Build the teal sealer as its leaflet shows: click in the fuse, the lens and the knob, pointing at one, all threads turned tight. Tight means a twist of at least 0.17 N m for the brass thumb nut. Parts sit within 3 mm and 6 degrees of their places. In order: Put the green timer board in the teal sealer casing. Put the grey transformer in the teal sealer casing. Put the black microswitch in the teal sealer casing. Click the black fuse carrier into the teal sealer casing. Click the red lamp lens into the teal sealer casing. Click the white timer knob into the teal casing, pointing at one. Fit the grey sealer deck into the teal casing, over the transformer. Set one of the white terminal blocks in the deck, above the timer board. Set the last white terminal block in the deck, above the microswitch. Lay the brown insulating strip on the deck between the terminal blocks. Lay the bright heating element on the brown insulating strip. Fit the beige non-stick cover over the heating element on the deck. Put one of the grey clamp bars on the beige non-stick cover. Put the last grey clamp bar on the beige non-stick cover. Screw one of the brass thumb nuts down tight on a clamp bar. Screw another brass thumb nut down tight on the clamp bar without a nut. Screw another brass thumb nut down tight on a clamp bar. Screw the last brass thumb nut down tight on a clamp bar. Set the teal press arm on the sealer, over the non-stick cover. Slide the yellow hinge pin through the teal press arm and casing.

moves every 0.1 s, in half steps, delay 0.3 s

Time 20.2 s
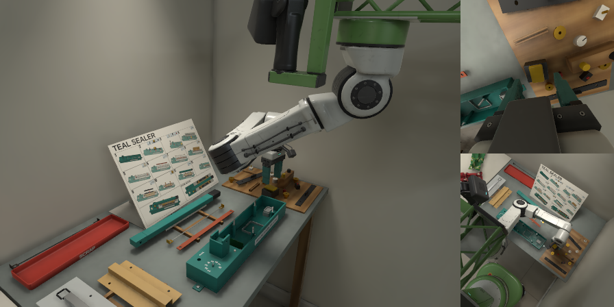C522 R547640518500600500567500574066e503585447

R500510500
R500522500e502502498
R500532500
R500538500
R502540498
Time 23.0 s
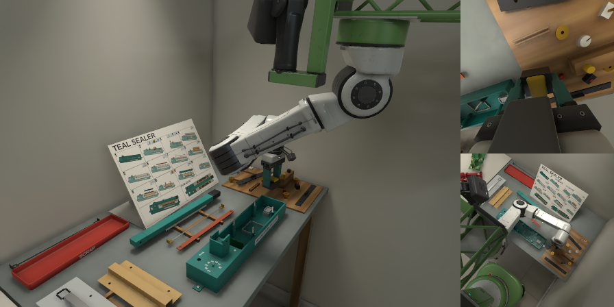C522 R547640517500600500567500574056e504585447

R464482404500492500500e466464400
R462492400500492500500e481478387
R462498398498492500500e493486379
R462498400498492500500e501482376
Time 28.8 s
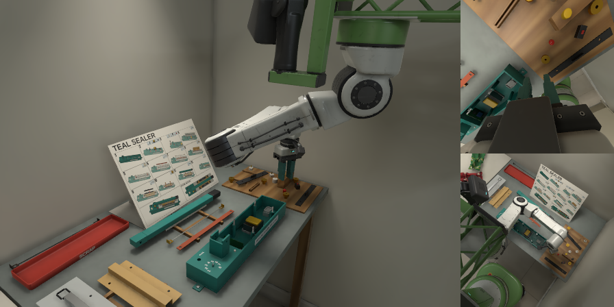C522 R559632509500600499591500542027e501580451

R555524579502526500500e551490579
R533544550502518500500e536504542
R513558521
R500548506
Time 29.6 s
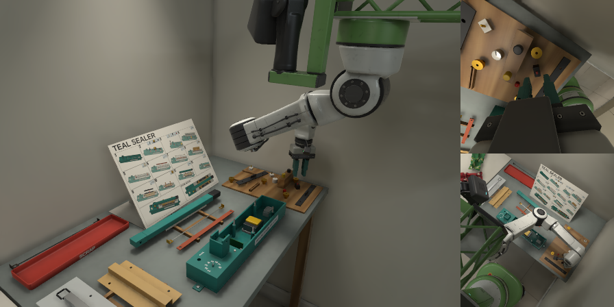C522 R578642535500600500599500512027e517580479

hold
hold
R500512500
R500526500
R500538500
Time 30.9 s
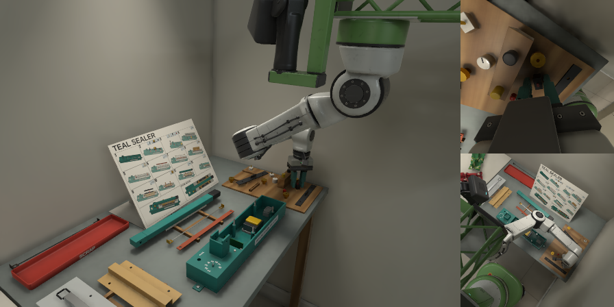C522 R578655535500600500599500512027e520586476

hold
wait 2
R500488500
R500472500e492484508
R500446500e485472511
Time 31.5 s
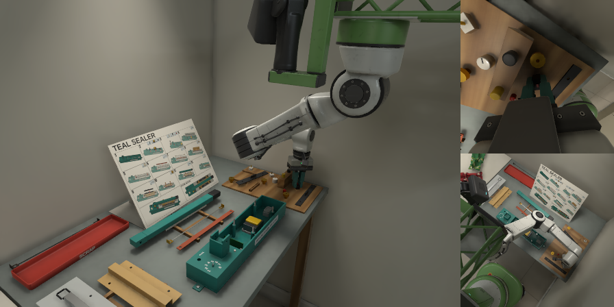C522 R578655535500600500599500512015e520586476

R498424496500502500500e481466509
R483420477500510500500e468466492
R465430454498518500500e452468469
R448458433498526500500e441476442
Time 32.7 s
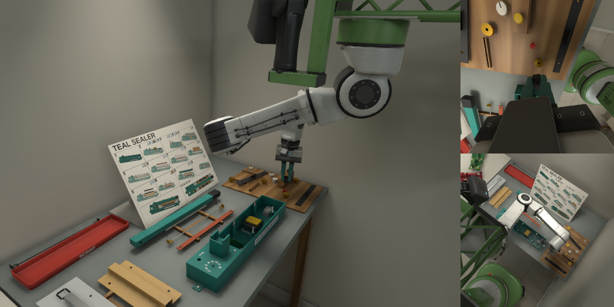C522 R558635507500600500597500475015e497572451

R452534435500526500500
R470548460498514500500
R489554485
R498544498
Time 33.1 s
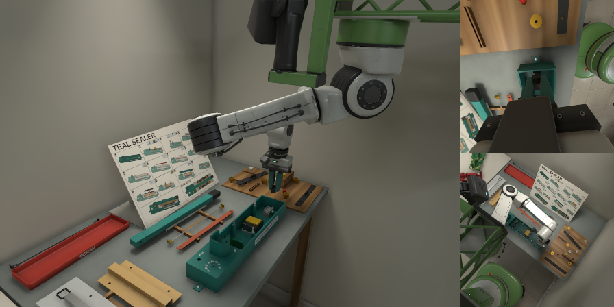C522 R545636489500600501588500452015e490564428

R500526500
R500512500
hold
hold
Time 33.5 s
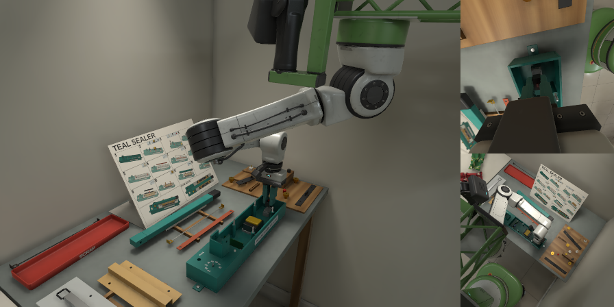C522 R541647484500600500584499447015e491566422

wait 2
R500504500500502500500
R500508500
R502510500
R502510500
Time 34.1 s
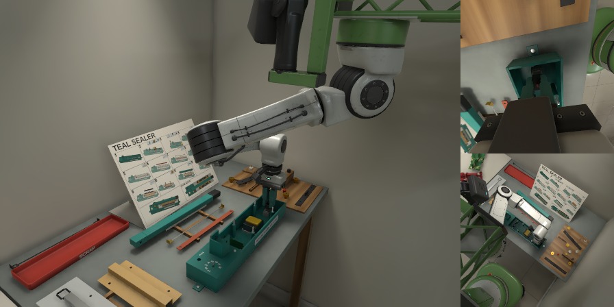C522 R541648484500600500585500447015e491567421

R500510500
R500508500
R500504500
hold
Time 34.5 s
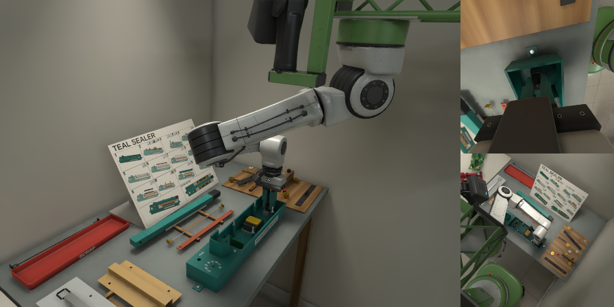C522 R541650484500600500584500446015e492568422

hold
R500500500500500502510
R500500500500500502509
hold
hold
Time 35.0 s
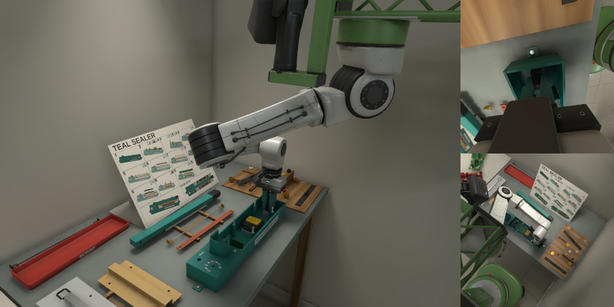C522 R541651484500600500584500446015e492569422

hold
hold
hold
hold
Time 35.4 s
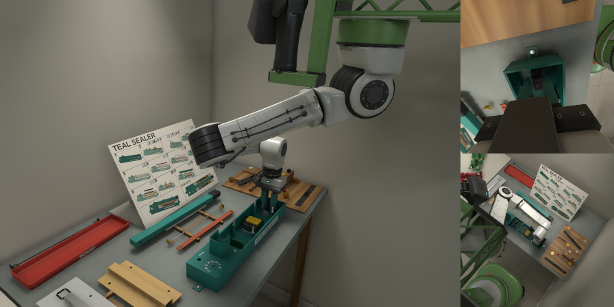C522 R541651484499600500584500446024e492569422

R500488500
R500472498e492480500
R500448498e488470499
R500426502500500500503e484460501
R505408510e485458513
R511406525502498498500e488458527
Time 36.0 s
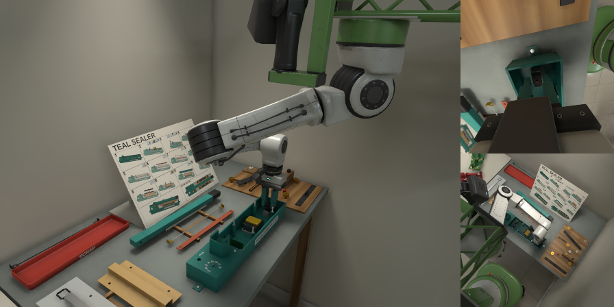C522 R541647484499600500584500446024e491567422

R525434554502494498500e495482560
R537466580504490498500e507508589
R547488595504488496500e518522603
R546496599504488496500
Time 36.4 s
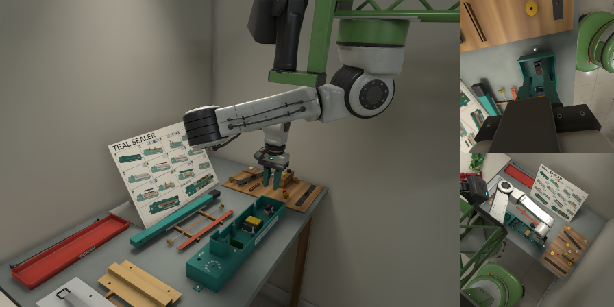C522 R542629488500600501585500447027e488558425

R546500599504490498500
R546500599506490498500
R546498599506488496500e537512588
R546498599506488496500e541506587
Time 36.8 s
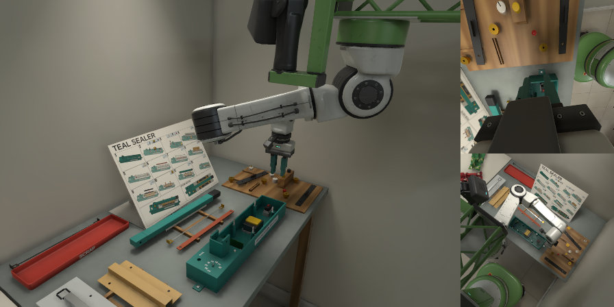C522 R551626508502600503589500454027e491561445

R546500601506488498500e543506583
R544500599506488498500e548506579
R542502597506490498500e550504573
R539506588506490498500e548500565
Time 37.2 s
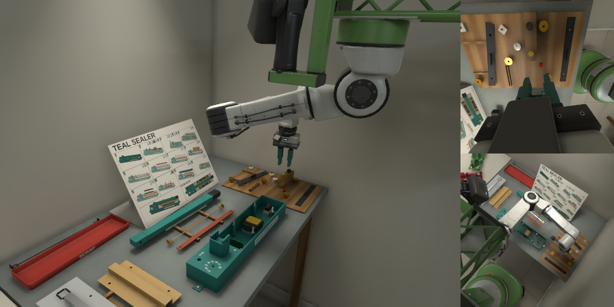C522 R561626529503600507592500462027e499564465

R528524562e538512540
R514542533504496500500e523522515
R503540512
R500524504
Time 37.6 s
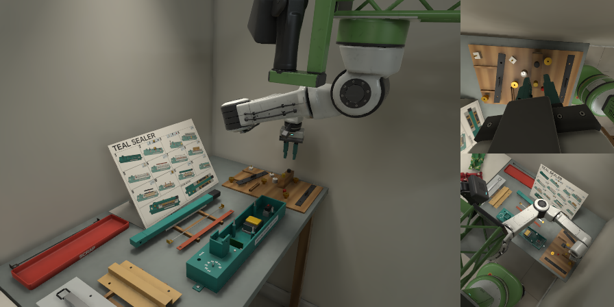C522 R570627548504599510595499469027e510565481

R500512500
hold
hold
hold
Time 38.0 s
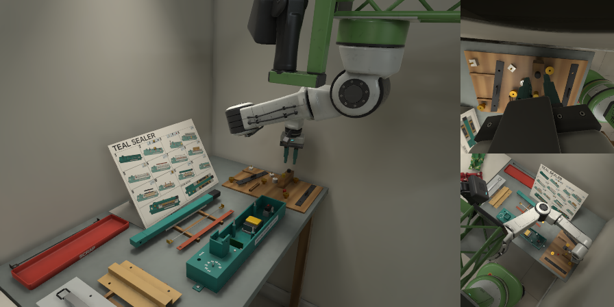C522 R571634551504599511595500470027e513569483

hold
R500510498
R500522498
R500534500
R500538500
R500534498
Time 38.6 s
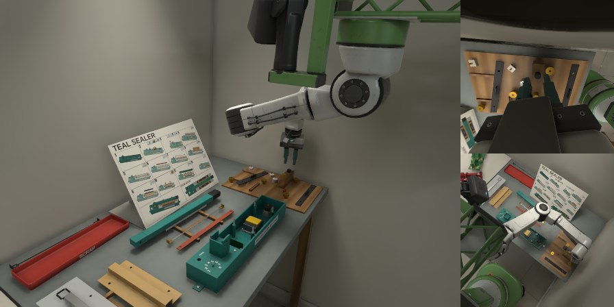C522 R571635551504599512595500470027e513569483

R500522500502500500473
R500510500
hold
hold
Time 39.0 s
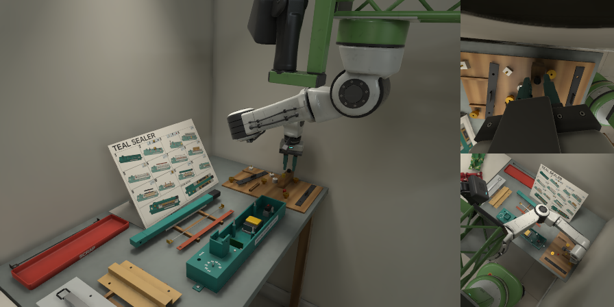C522 R571643551504599511595500470027e515573482

hold
hold
hold
hold
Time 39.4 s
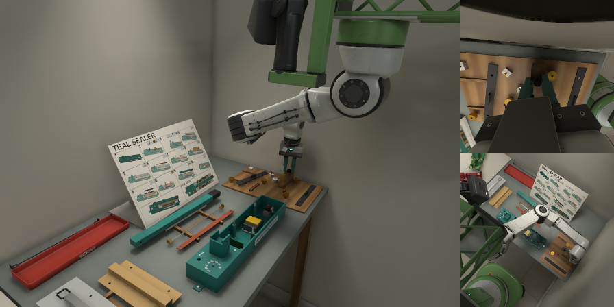C522 R571644551504599512595500470017e515574481

hold
R500488500
R500472500
R500452498e490472507
R500436498e487462509
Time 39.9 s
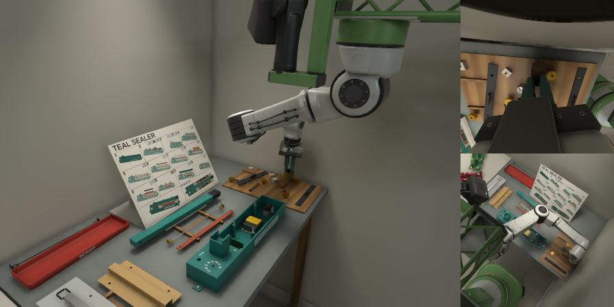C522 R571644551504599512595500470014e515574482

R500414500e485454511
R496404496
R484408473
R469422450498500500500
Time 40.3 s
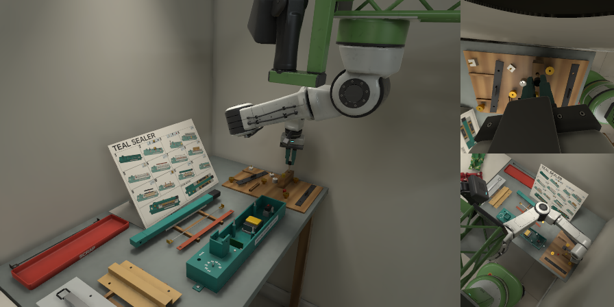C522 R571633550504599512595500470014e513569483

R456454427e447480439
R447484413e445494419
R441498406e445502405
R441500404e450504397
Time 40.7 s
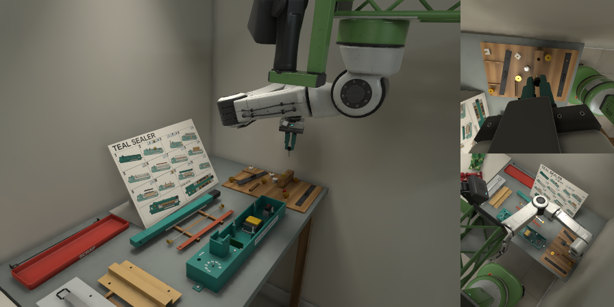C522 R566615543504599512595500470014e507561480

R441502404e456502391
R443502405e462498388
R443502405e469496380
R441500404e477494374
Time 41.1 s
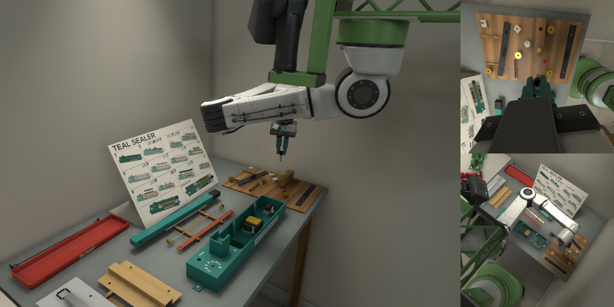C522 R554614523504599512595500470014e495560460

R441500404e485490371
R441500406e494486367
R441500406e504482364
R441500406
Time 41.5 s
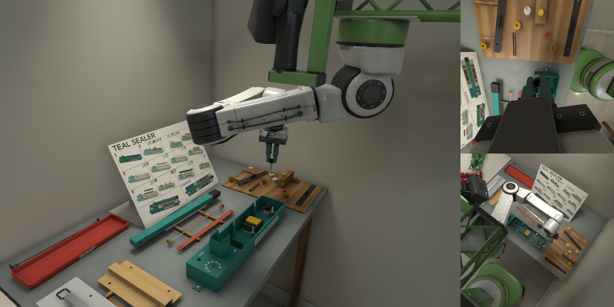C522 R542614503504599512595500470014e489559435

R443500405
R441500406500500500500
R441500406
R441500406
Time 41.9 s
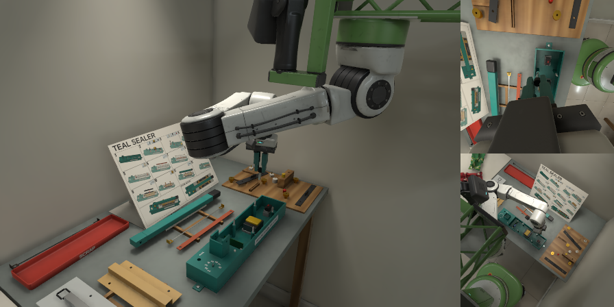C522 R529614483504599512595500470014e490556405

R443500405e565466386
R441500406
R441498406
R441500406
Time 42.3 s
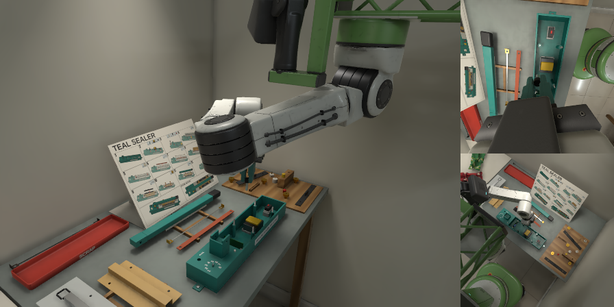C522 R517614463504599512595500470014e501551377

R441500406
R441500404e569476442
R443500405e565476450
R441502406
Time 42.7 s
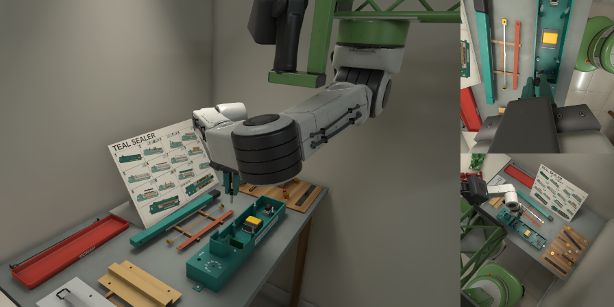C522 R505614443504599512595500470014e517545357

R441508408
R447518413
R462548436
R476576463e510540501
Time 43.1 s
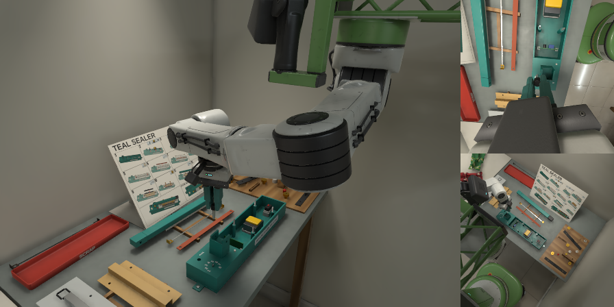C522 R493615422504599512595500470014e531541346

R489582483e500538506
R496568496
R500548500
R500528500
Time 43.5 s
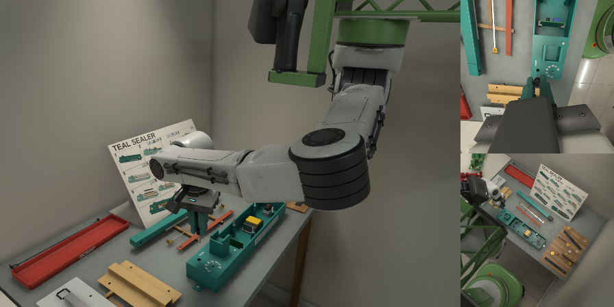C522 R485626410504599512595500470014e537547344

R502512500
hold
R500500500
hold
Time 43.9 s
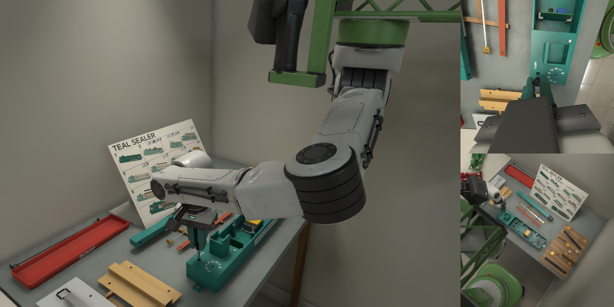C522 R485636410504599512595500470014e536552345

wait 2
R500504500
R500510500
R500512500
R500512500
hold
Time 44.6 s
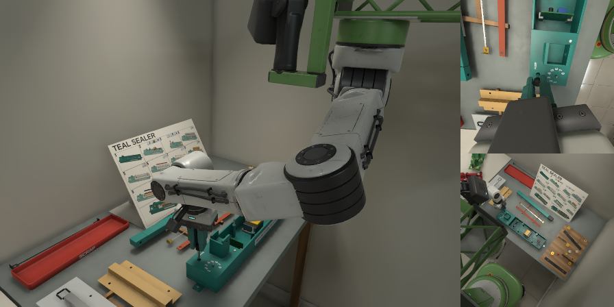C522 R485636410504599512595500470014e536553345

R502502500
hold
hold
R500510500
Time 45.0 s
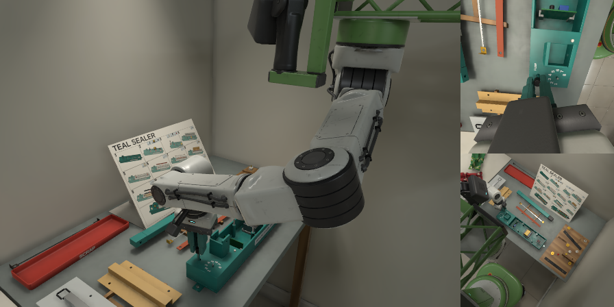C522 R485639410504599512595500470014e536555346

R500518500
R500524500
R500526500
R500524500
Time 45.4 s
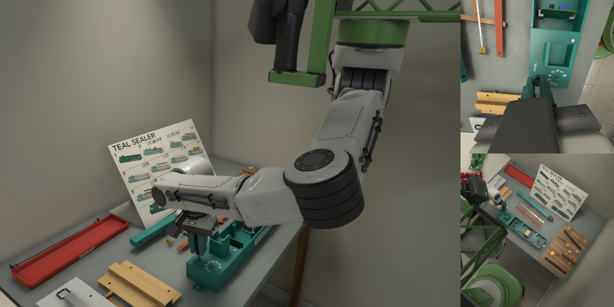C522 R485640410504599512595500470014e537555346

R500524500
R500526500
R500520500
hold
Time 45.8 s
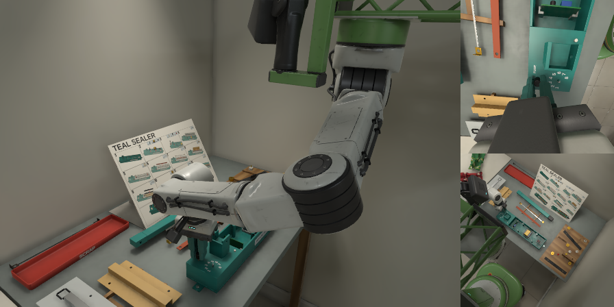C522 R485643410504599512595500470014e537557346

hold
R500510500
R500506500
R500500500
R500496500
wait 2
R500496500500500500510
hold
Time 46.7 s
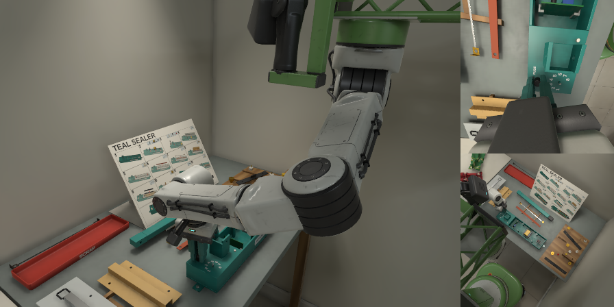C522 R485645410504599512595500470014e537559347

hold
hold
R500500500
hold
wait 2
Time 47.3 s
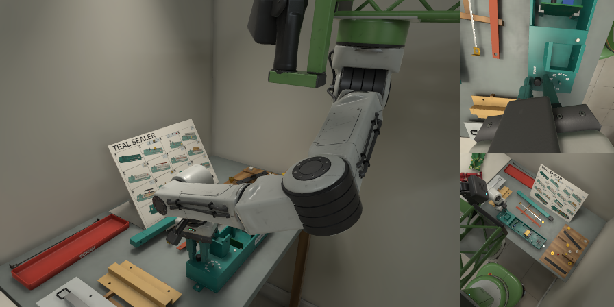C522 R485644410504599512595500470024e537558347

R500486500
R500470500
R500442500e499462490
R502420502500500500503e499448488
R511412515e497444490
R524422533500498500500
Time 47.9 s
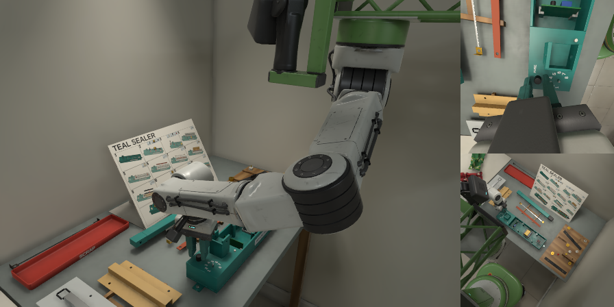C522 R485641410504599512595500470024e537557346

R541452560498496500500
R555482581498494500500
R563498592498494500500
R565500592498494500500
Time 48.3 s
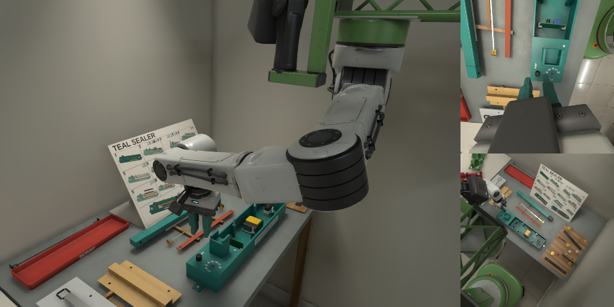C522 R488624413503599512596501471024e536546344

R565500592498494500500e435518552
R565500592496494500500
R563500592496494500500
R563500594498494500500
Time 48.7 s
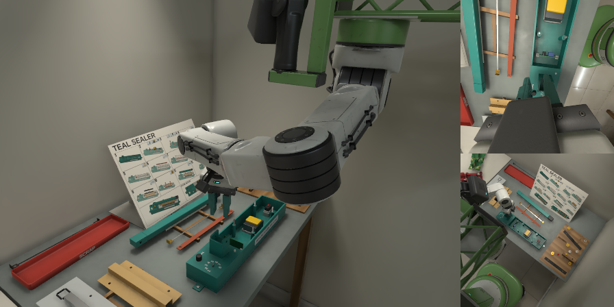C522 R500622432502599510597500475027e527548350

R565498592498494500500
R565498592498494500500
R563500592498494500500
R563500592498494500500
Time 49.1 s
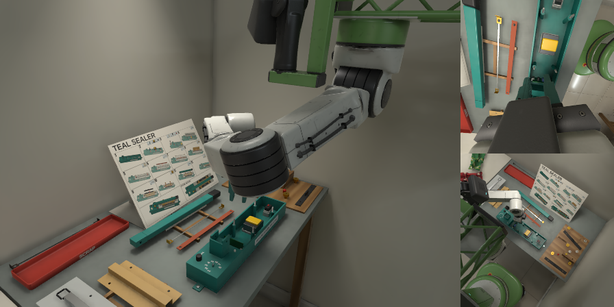C522 R513622452502600508598500479027e511554365

R565500592498494502500
R565500594498494502500
R565500592496494500500e479530649
R563498592496494500500e492524646
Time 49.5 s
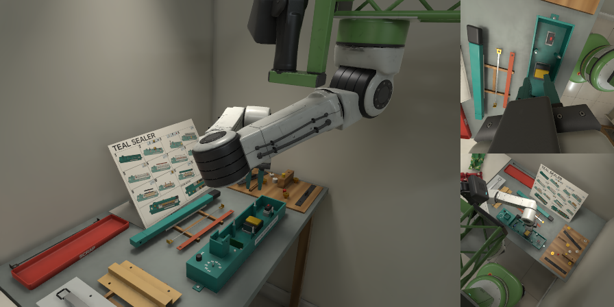C522 R526622471501600506599500483027e498564390

R563498592498494500500e504522640
R565500592498494500500e516520635
R565500592498494500500e526516632
R563502592498494500500e533510624
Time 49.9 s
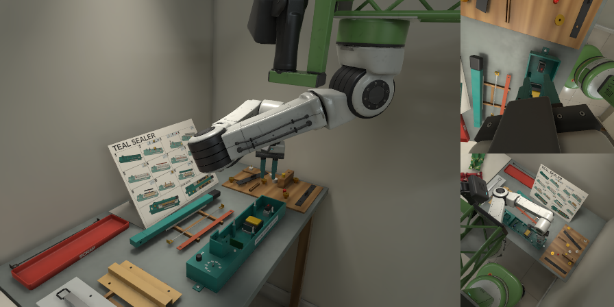C522 R540622491500600503599500488027e493571422

R563512588498494500500
R557528581500494500500
R541558560500496500500
R522584533
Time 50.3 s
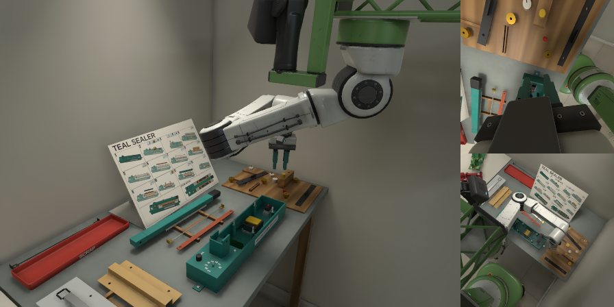C522 R553622511500600501600500493027e498574450

R507586512
R500572504e511524489
R498548500
R498528500
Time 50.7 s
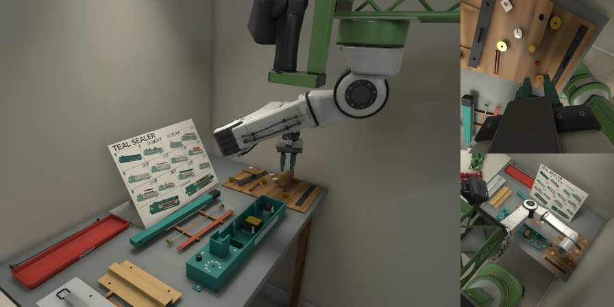C522 R562634524500600499600500496027e506580463

R500514500
hold
hold
hold
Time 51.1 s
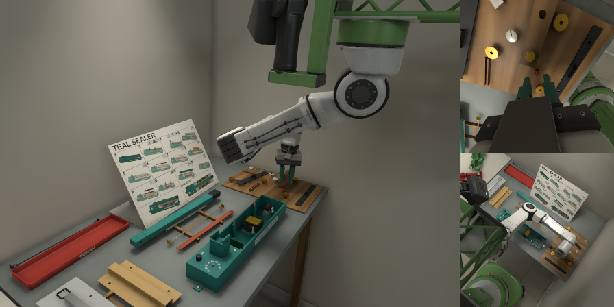C522 R563645524500600500600500495027e508584462

hold
R500510498500500500497
R500524498500500500497
R500534500
R500538500
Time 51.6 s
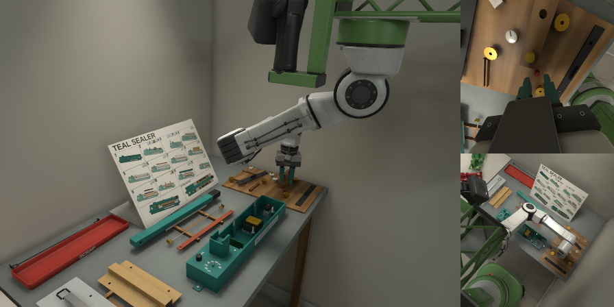C522 R563646524500600500600500495027e508584462

R500532500
R500522500500500500476
R500510500
hold
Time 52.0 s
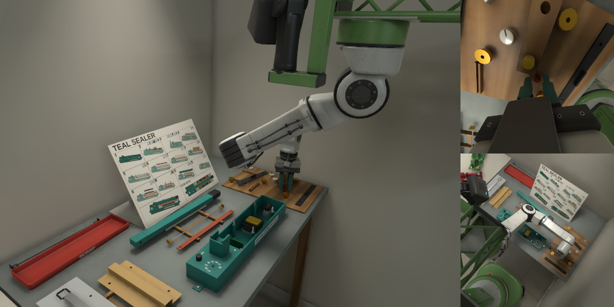C522 R563653524500600500600500495024e510587460

hold
hold
R500488500
R500472500
R500446500
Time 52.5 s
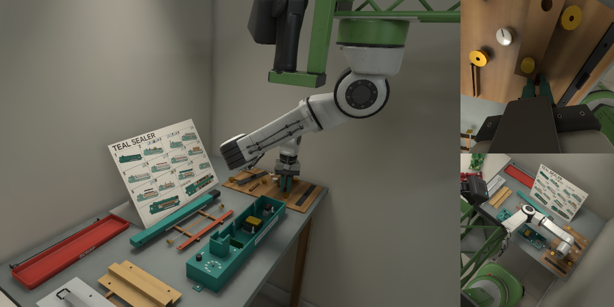C522 R563655524500600500600500496013e511588460

R500422500e483466515
R500404496500498500500e479456517
R497396490500496500500
R484406469500486500500
